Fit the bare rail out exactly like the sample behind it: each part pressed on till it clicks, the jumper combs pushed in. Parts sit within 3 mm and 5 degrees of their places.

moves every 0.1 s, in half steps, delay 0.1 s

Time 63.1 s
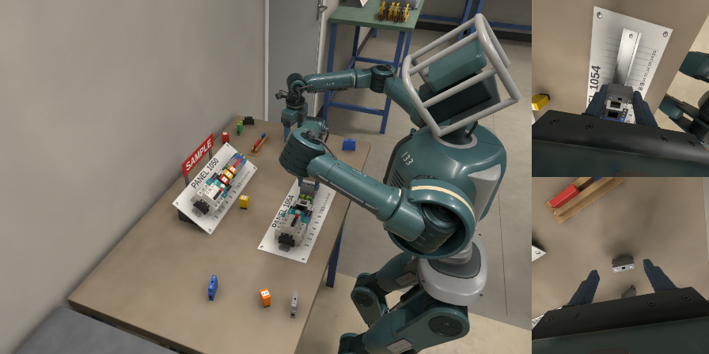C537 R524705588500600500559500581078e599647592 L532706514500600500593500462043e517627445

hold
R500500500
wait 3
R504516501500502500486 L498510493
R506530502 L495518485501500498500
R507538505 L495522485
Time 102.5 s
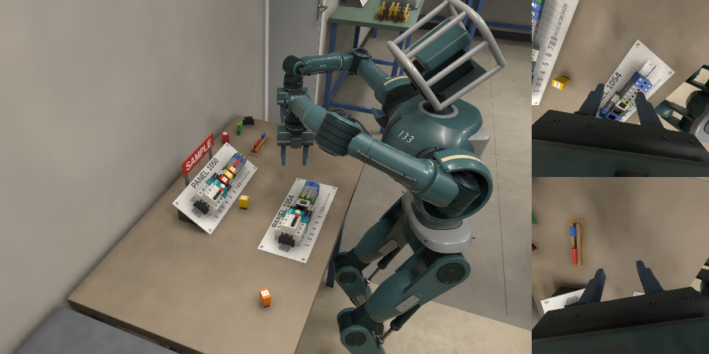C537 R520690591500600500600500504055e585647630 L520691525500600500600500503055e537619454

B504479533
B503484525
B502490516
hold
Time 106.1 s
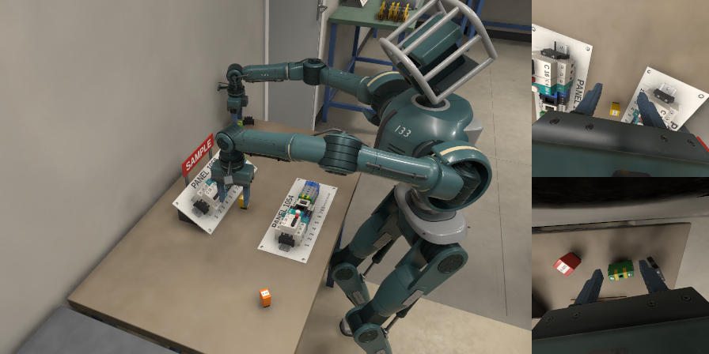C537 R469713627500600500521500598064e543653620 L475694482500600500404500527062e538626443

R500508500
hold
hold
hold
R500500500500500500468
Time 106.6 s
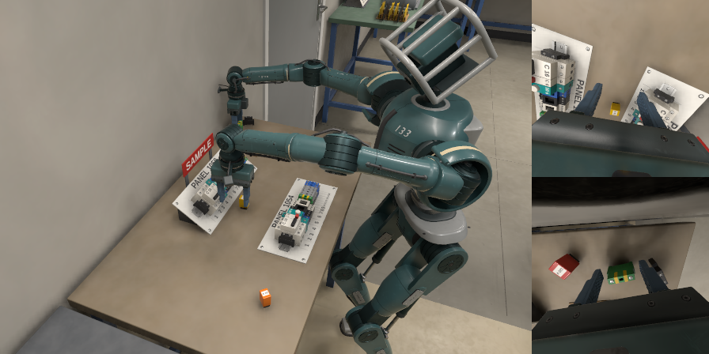C537 R469715627500600500521500598064e543654620 L475694482500600500404500527062e538626443

hold
hold
hold
hold
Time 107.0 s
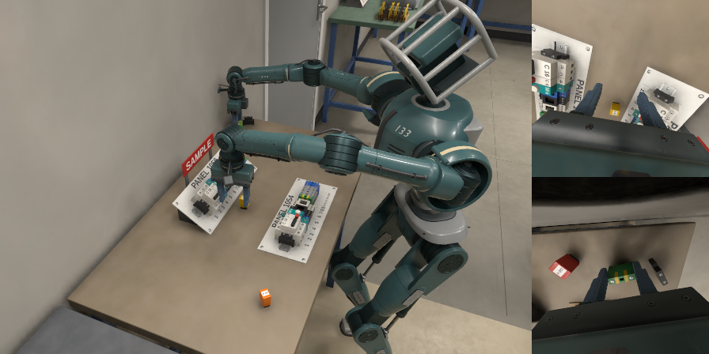C537 R469715627500600500521500598044e543654620 L475694482500600500404500527062e538626443

hold
R501488498
R504468495500502500500
R516448478500512500500
R534438451500528500500e537470532 Le500500500
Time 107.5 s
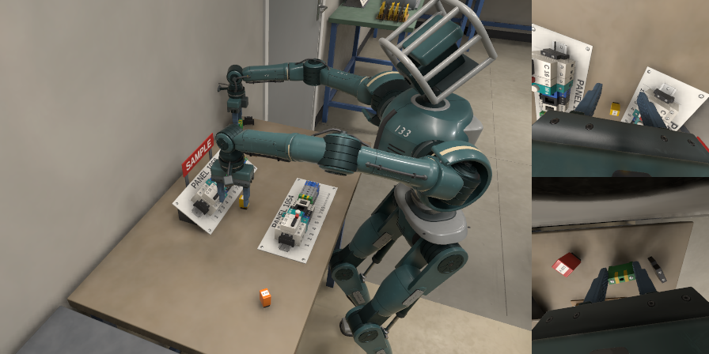C537 R469712627500600500522500598043e543653621 L475694482500600500404500527062e538626443

R554446424500540500500
R569464406498548499500
R575484397498552499500
R576494393498554499500
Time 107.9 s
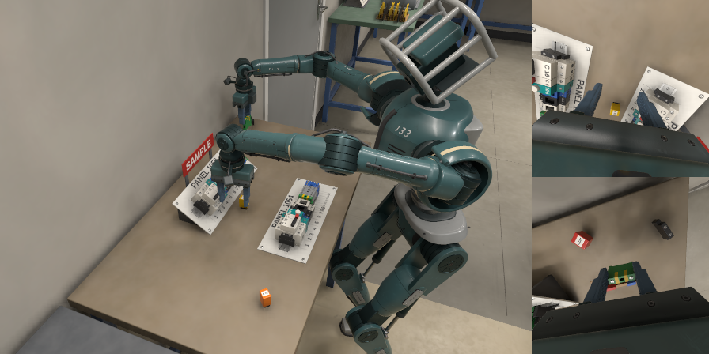C537 R479702613499600500546500589043e553649628 L475694482500600500404500527062e538626443

R576498393498556499500
R578500394498556499500
R578502394498556499500
R577502391498556499500e495496496
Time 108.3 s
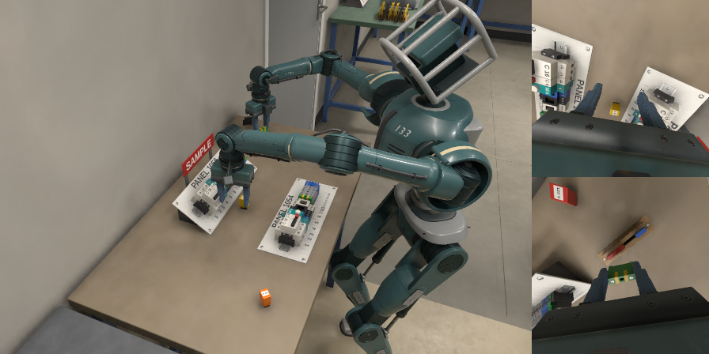C537 R496701591500600500577500564043e558649631 L475694482500600500404500527062e538626443

R577500391498554499500e482494490
R577500391498554499500e474490484
R577500391498556499500e459494473
R577500391498556499500e448496462
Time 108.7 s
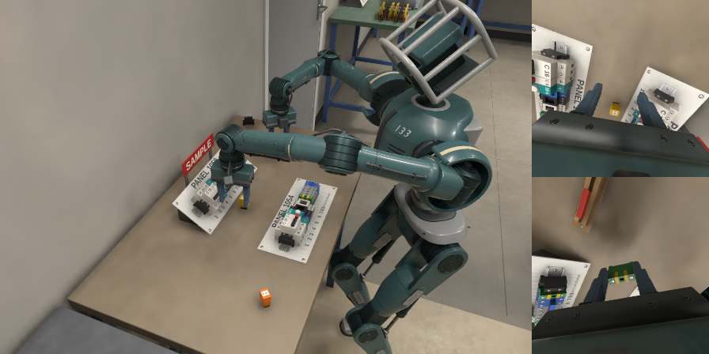C537 R512701569500600500595500530043e555648630 L475694482500600500404500527062e538626443

R577502391498554499500e438498453
R577504391498554499500e429494437
R573508396498552499500e426496427
R567516405498548499500e430500422
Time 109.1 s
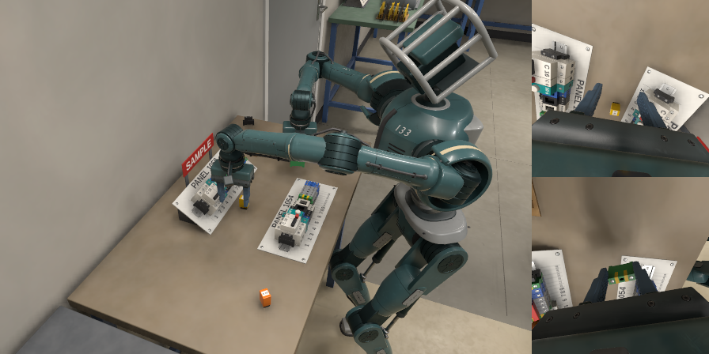C537 R526701550500600500600500495043e543647620 L475694482500600500404500527062e538626443

R552522429498536499500
R532524458500522500500
R513518481500510500500 L499498502
R505510493498504499500
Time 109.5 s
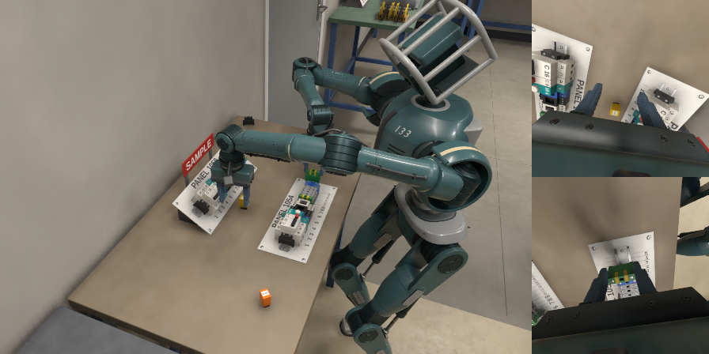C537 R539705532500600500594500465043e532648607 L475694482500600500404500527062e538626443

hold
hold
hold
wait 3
R497508497
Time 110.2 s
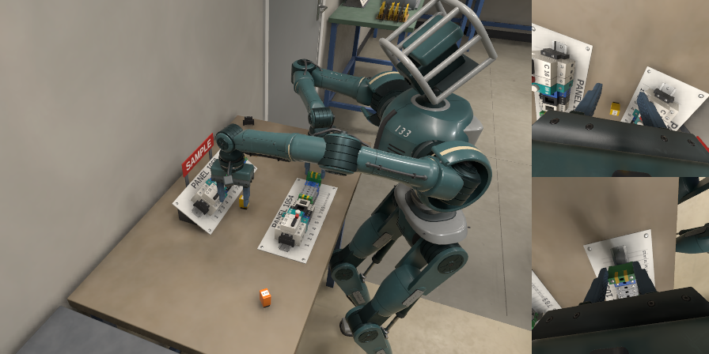C537 R540706531500600499593499463043e531648606 L475694482500600500404500527062e538626444

R496518492502498501500
R498522493
R499520496
R499518497
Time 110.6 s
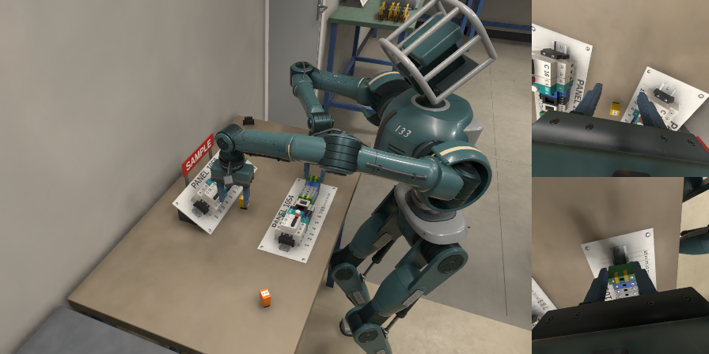C537 R539710530500600500593500464043e530650604 L475694482500600500404500527062e538626444

R500518500
R500516500
R500516500
R498516499
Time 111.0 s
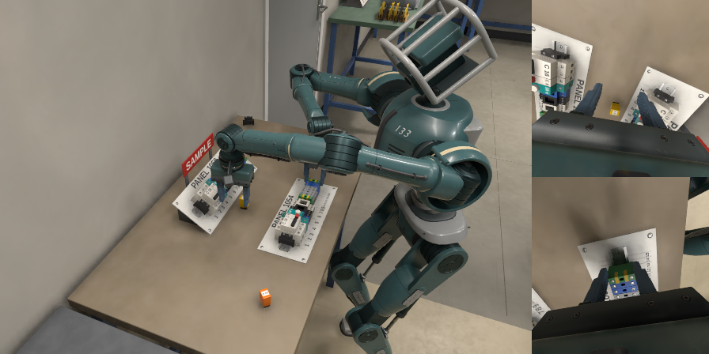C537 R539713530500600500593500464043e530652604 L475694482500600500404500527062e538626444

R498520499
R498520499
R498518499
R498512499
R498504499
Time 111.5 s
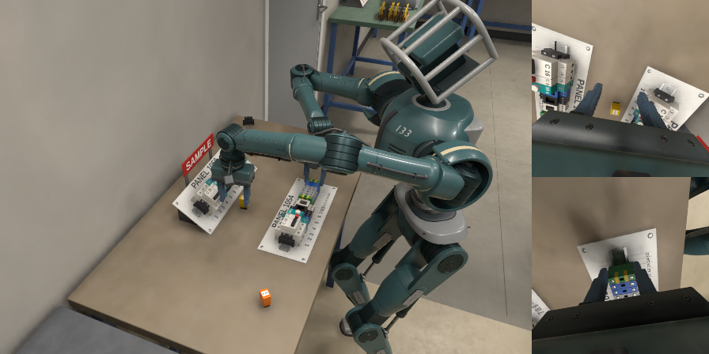C537 R540713530500600500593500464043e530653604 L475694482500600500404500527062e538626444

R498498499
R498494499
R498492499
hold
hold
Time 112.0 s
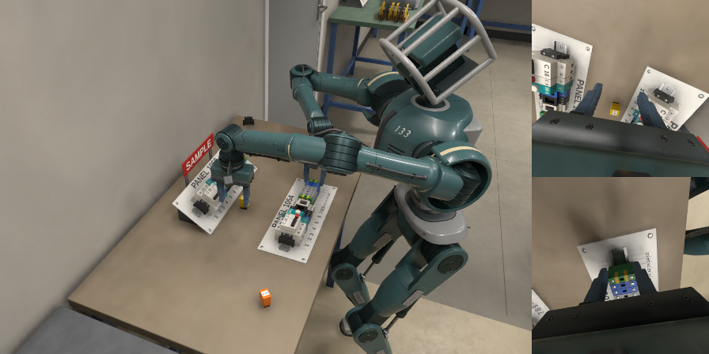C537 R539713530500600500593500464043e530653604 L475694482500600500404500527062e538626444

R500500500500500500500
hold
hold
hold
R500500500500500500500
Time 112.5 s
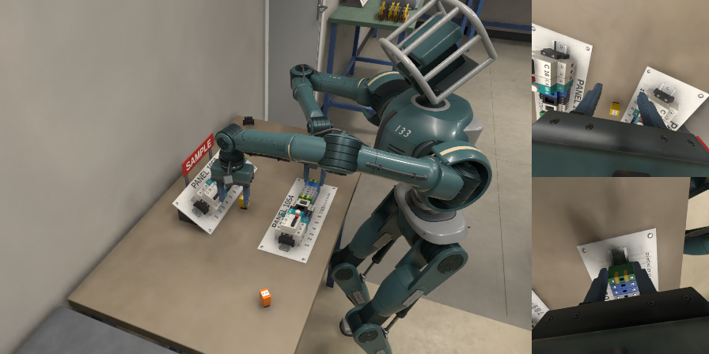C537 R539713530501600499593499464043e530653605 L475694482500600500404500527062e538626444

hold
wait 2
R500500500500500500525
hold
hold
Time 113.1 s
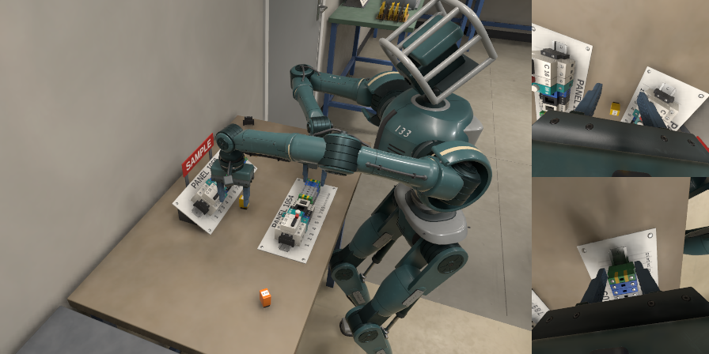C537 R539713530501600499593499464054e530653605 L475694482500600500404500527062e538626444

hold
hold
hold
R500494500
R497474501502500501500
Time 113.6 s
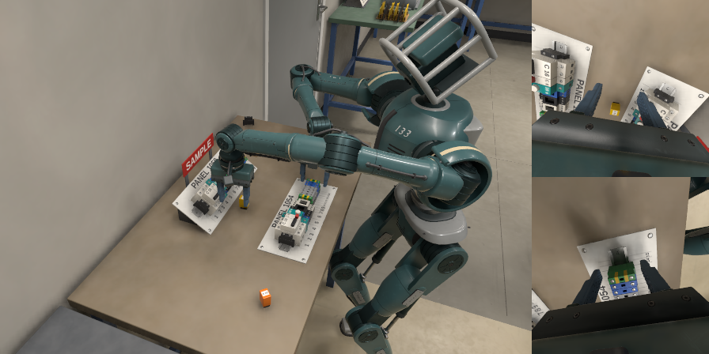C537 R539713530501600499593499464068e530653605 L475694482500600500404500527062e538626444

R492458512502498501500
R476460543500494500500
R459474579500492500500
R445488608500488500500
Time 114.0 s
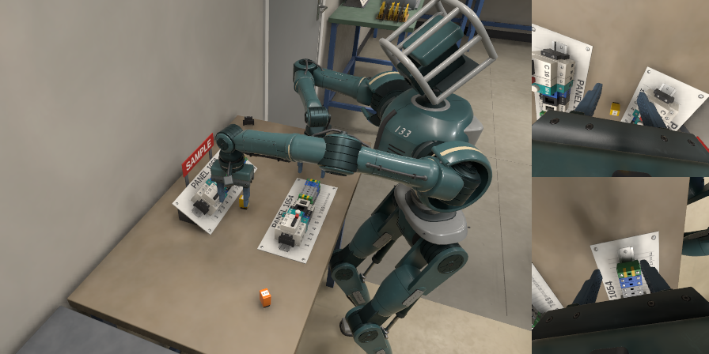C537 R536706536500600500594500466068e533649609 L475694482500600500404500527062e538626444

R439496619501486498500
R437498624501486498500
R436498626502486501500
R436498628502486501500
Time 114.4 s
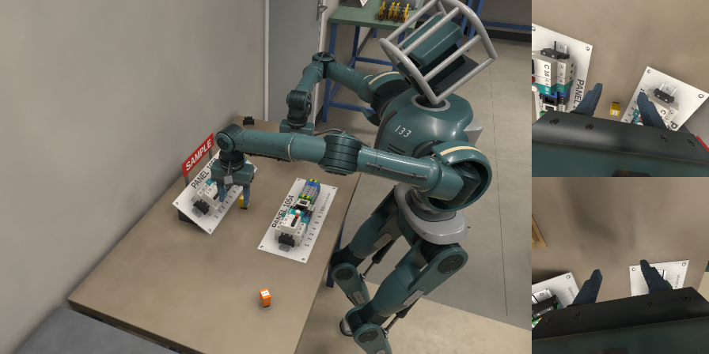C537 R523705560501600499597499475068e551650627 L475694482500600500404500527062e538626444

R437500624502484501500
R435500624502484501500
R435498624502486501500
R435498624500486500500e518496510
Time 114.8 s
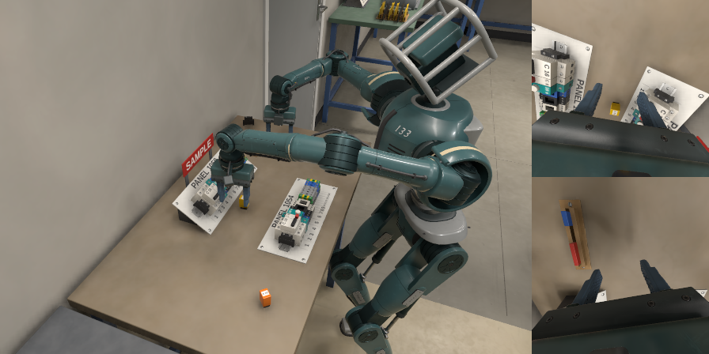C537 R509705586500600500599500486068e565650635 L475694482500600500404500527062e538626444

R435498624500484500500e506494502
R435498624502484501500e492496497
R435498624502486501500e480500491
R434500621502486501500e467498486 Le502500501
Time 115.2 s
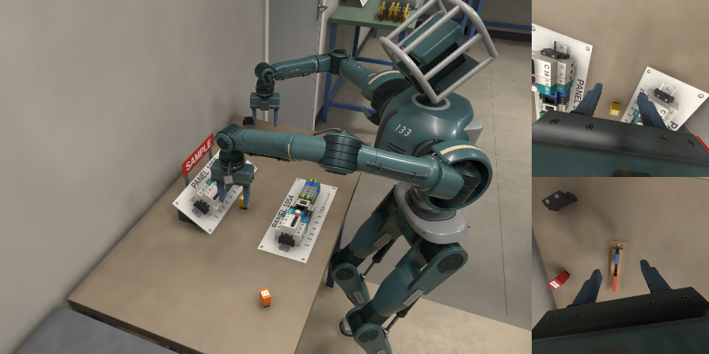C537 R496704612501600499600499496068e567650636 L475694482500600500404500527062e538625444

R435500619502484501500
R439504612502486501500
R447510596502488501500
R460514564502492501500
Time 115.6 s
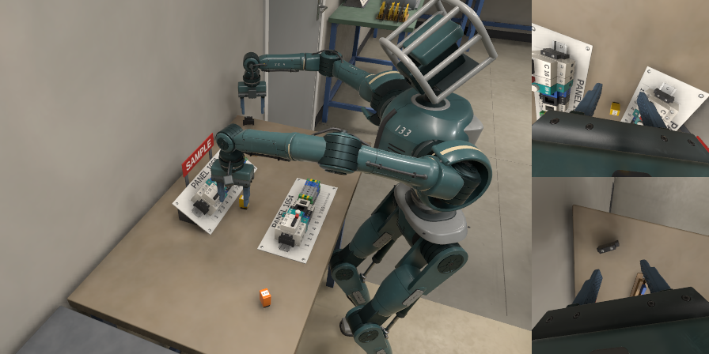C537 R483705637501600499600499506068e559650632 L475694482500600500404500527062e538625444

R475514536502494501500
R487510512
R495504502
hold
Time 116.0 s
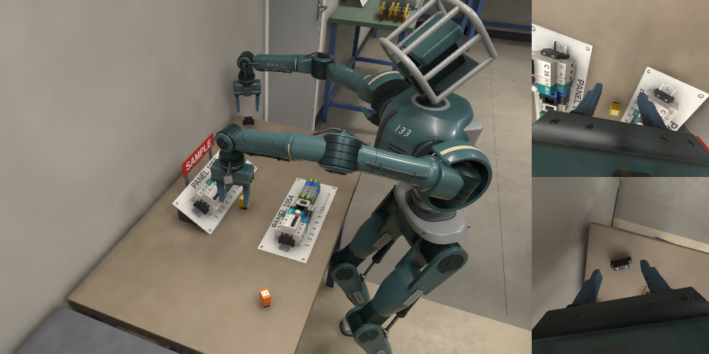C537 R479707644501600499600499510068e551651627 L475694482500600500404500527062e538625444

hold
hold
R500514500500500500486
R500530500
R500538500500498500500
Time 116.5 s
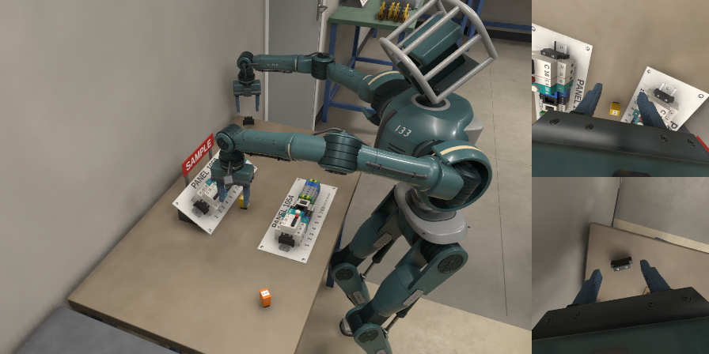C537 R479708644500600500600500510067e551651627 L475694482500600500404500527062e538625444

R500534500
R500526500
R500518500
hold
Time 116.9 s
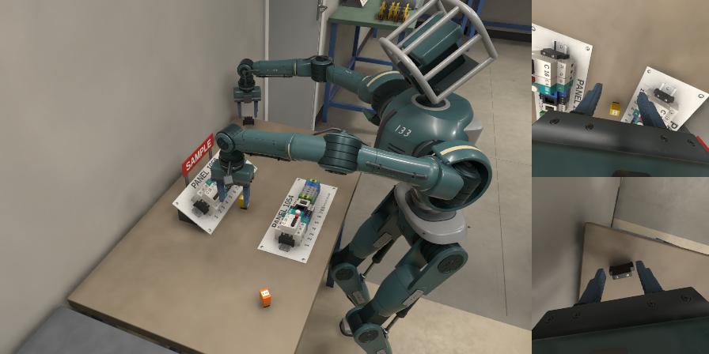C537 R479715644500600500599500510054e551653627 L475694482500600500404500527062e538625444

hold
hold
R500500500500500500468
hold
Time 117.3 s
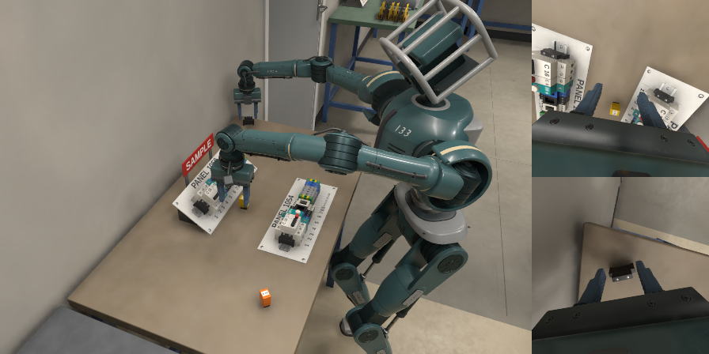C537 R479716644500600500599500510054e551654626 L475694482500600500404500527062e538625444

hold
hold
hold
hold
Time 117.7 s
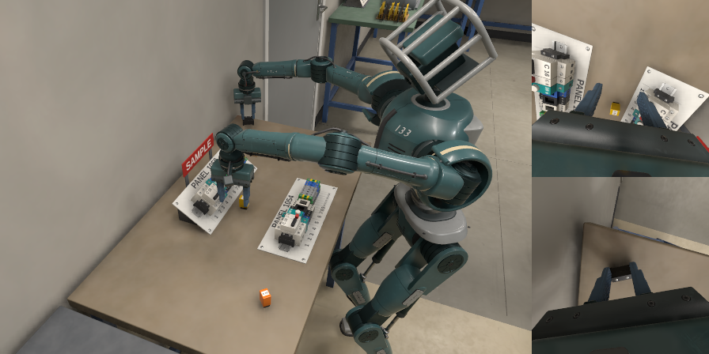C537 R479716644500600500599500510033e551654626 L475694482500600500404500527062e538625444

R501488496
R503466492
R514446471499504502500
R535440438500510500500
R551450410500512500500
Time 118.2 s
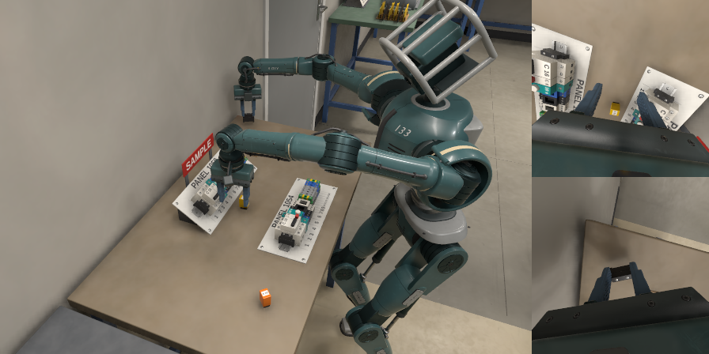C537 R480710642500600500600500509033e554652628 L474694482500600500404500527062e538625444

R559468392500514500500
R564486385498514499500
R567496382498514499500
R567500382498516499500
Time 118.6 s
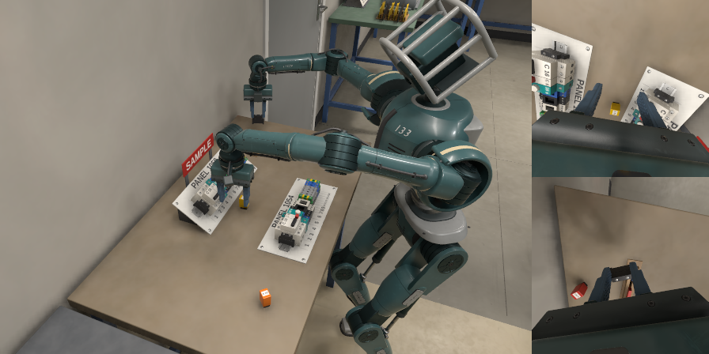C537 R492702621499600501600501500033e566650635 L475694482500600500404500527062e538625444

R566500379498516499500
R566502379499516497500
R566502379499514497500e489494496 Le500502500
R566502379498514499500e477492492
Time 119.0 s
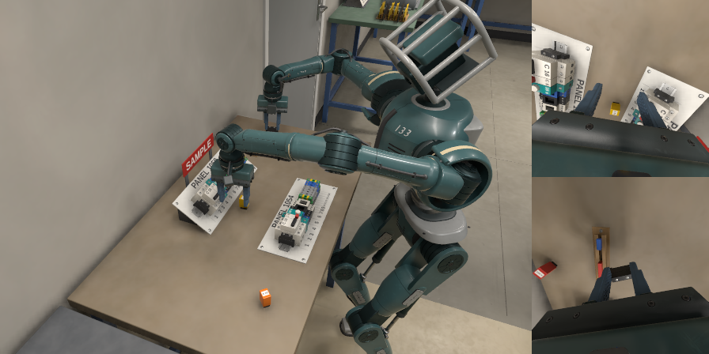C537 R506702596499600501599501489033e569650636 L475694482500600500404500527062e538625444

R566500379498516499500e465494485
R569500378498516499500e449496476
R567500377498516499500e435492467
R567502377498514499500
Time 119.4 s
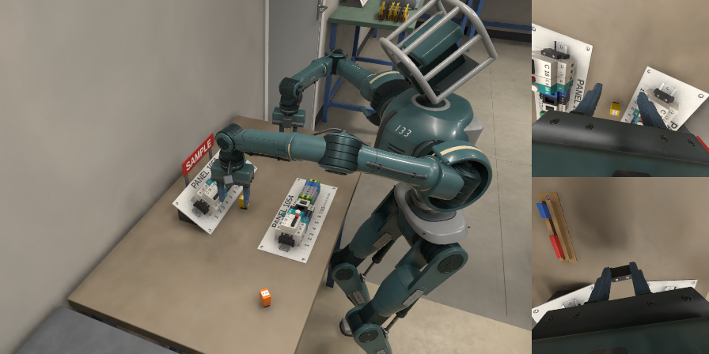C537 R520702572500600500598500478033e562649633 L475694482500600500404500527062e538626444

R567504377498514499500
R565510383498514499500
R559516393498514499500
R546522417499510497500
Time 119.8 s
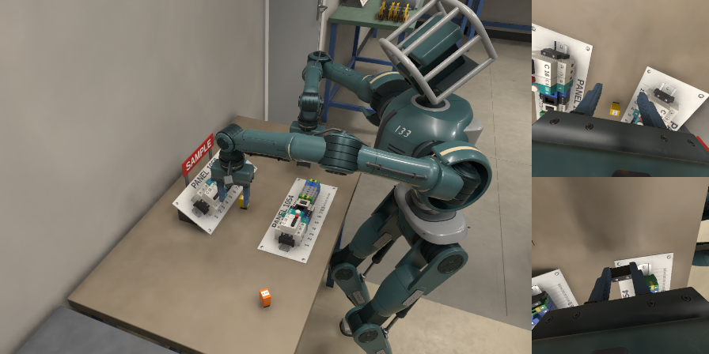C537 R534703547500600500595501468033e544648621 L475694482500600500404500527062e538626444

R529524449498506499500
R515520476
hold
R501504498
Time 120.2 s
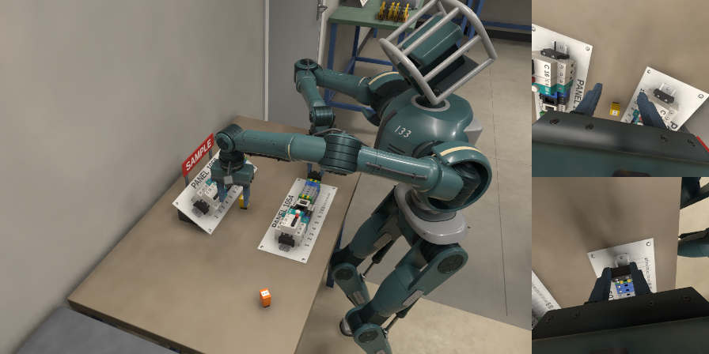C537 R541707535500600500593500463033e534650610 L475694482500600500404500527062e538626444

hold
hold
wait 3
R498508495
R497516490
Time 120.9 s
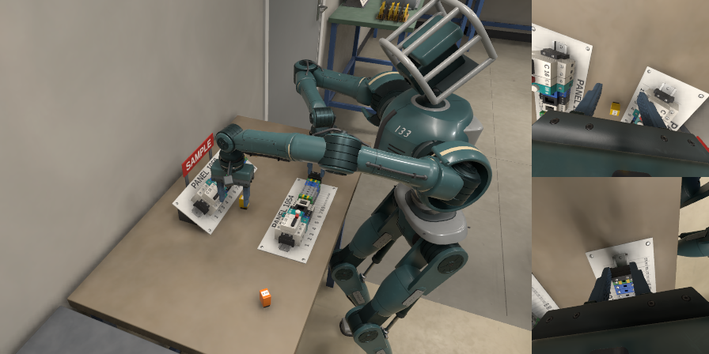C537 R541708535500600499593500463033e534650610 L475694482500600500404500527062e538626444

R497522490501502498500
R498522493
R499520497e498504495
R500516500
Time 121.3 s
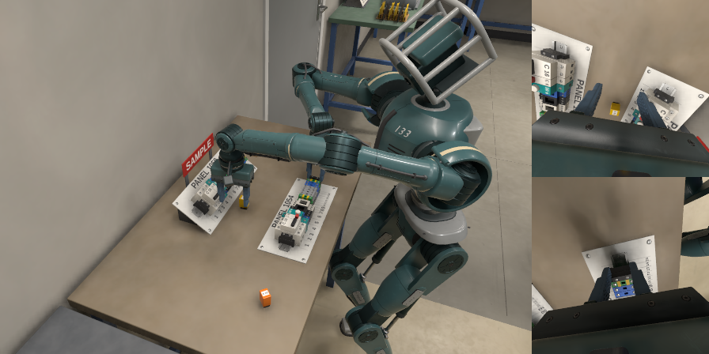C537 R541712533501600500593499463033e532653607 L475694482500600500404500527062e538626444

R500514500
R500516500
R500518500
R499524502
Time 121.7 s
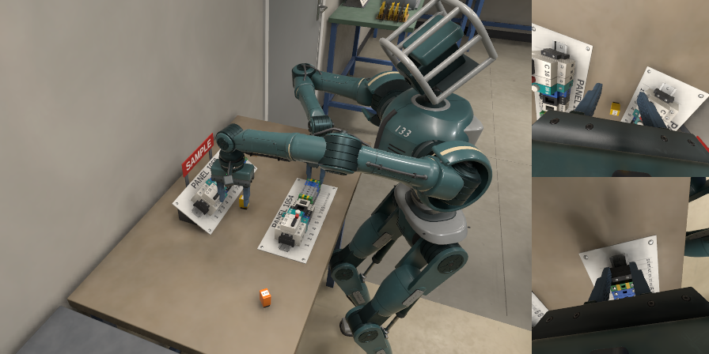C537 R541714533501600499593499463033e532653607 L475694482500600500404500527062e538626444

R499524502
R499522502
R499516502
R501508503
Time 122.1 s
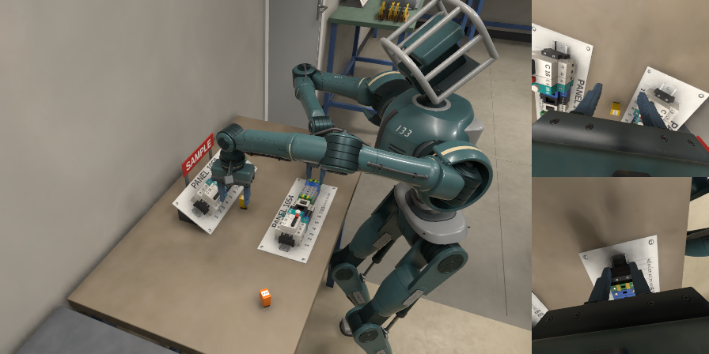C537 R541715533500600499593499463033e532653608 L475694482500600500404500527062e538626444

R501502503
R501498503
R499496502
hold
hold
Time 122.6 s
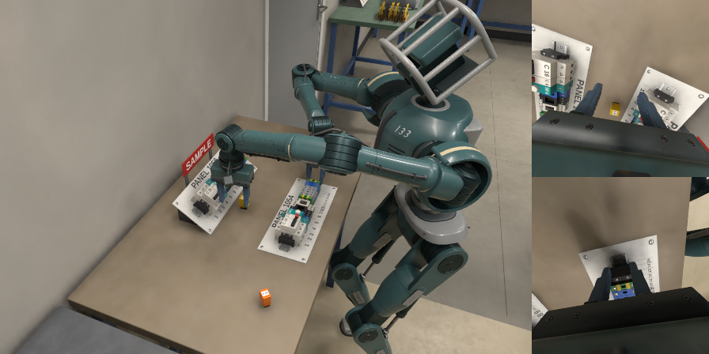C537 R541715533501600499593499463033e532653607 L475694482500600500404500527062e538626444

hold
R500500500500500500500
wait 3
R500500500500500500512
hold
hold
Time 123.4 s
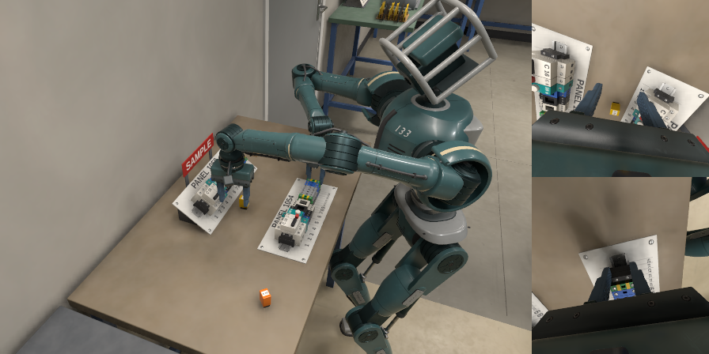C537 R541715533501600499593499463037e532653607 L475694482500600500404500527062e538626444

hold
R500498500
R499482502 L504498514499500502500
R499460504 L507496534501500504500
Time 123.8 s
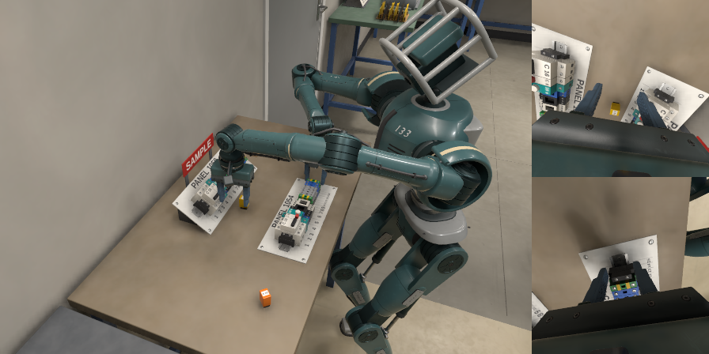C537 R541714533501600499593499463045e532653607 L475694482500600500404500527062e538626444

R481454523 L512490563503500510500
R459464551 L516488586504500512500
R437480577503500499500 L519492591504500512500
R422492595 L517498584505500510500
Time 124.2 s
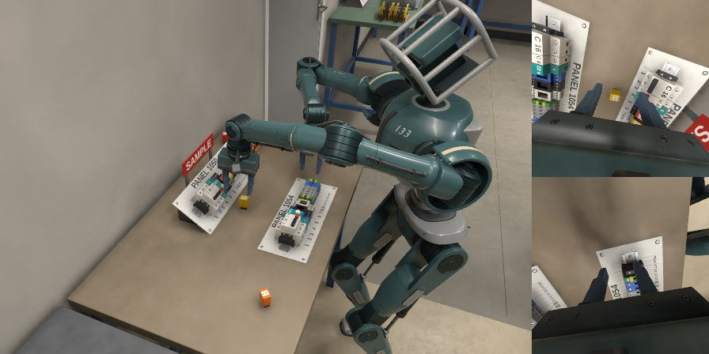C537 R535706540500600499593499463045e537649613 L478692496493600502404493527062e539623448

R415498602 L511506559504500508500
R415500604 L507512534
R414500605 L502512513
R414502605 L499506504502500501500
